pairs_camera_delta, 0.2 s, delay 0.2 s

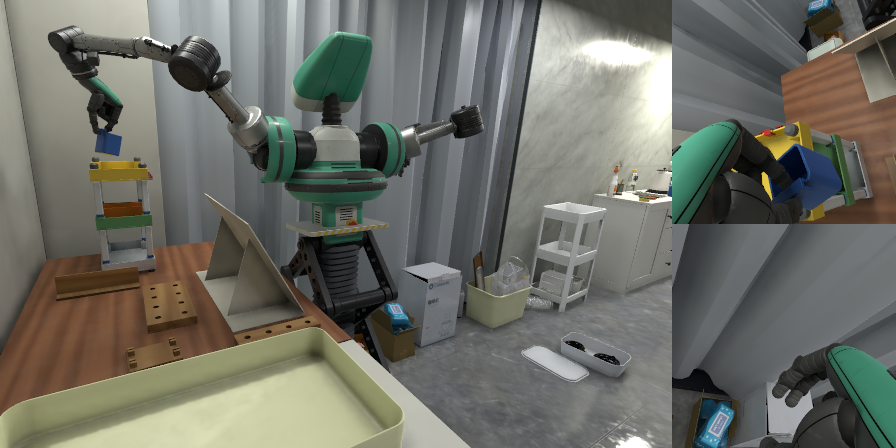R 293 -235 1699, -4 96 26, -11 -26 96, 36, tips 15 21 124, 24 73 126, 6 73 126, -10 40 66, -21 39 60. L -644 -259 1003, -31 94 17, -53 -2 -85, 0, tips 15 -35 124, 16 -55 125, 7 -45 63, -10 -43 56, -22 -42 51. Base. Camera 479, 4 -97 -25

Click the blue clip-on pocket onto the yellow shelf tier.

R: position x=+0 y=+0 z=+0 grip=-1 thumb thumb_x=+0 thumb_y=+0 thumb_z=+0 index index_x=+1 index_y=+0 index_z=+0 ring ring_x=+0 ring_y=+0 ring_z=+0 little little_x=+0 little_y=+0 little_z=+0 | L: position x=-24 y=-35 z=+64 rotation rx=+3.3 ry=-17.5 rz=-6.0 thumb thumb_x=+2 thumb_y=-14 thumb_z=-5 index index_x=+3 index_y=+14 index_z=-5 middle middle_x=+0 middle_y=+0 middle_z=+0 ring ring_x=+0 ring_y=+0 ring_z=+0 little little_x=+1 little_y=+1 little_z=+1 | base forward=+0 left=+0 turn_left=+0.0
